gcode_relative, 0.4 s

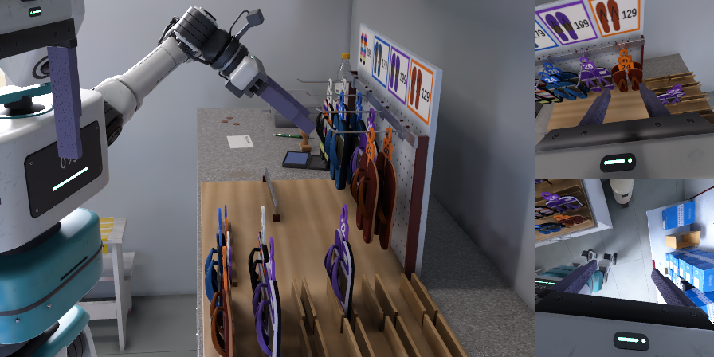R 311 -312 1345, 0 0 -100, 0 -100 0, 128. L 445 324 1233, 70 29 -65, 36 -93 -3, 68. Base. Camera 702 -836 1572, -25 90 -36, 96 28 1

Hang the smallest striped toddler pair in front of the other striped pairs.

T2 G91 G1 X-22.0 Y-84.0 Z-30.7 A-2.0 B1.2 C-3.3 S67.5
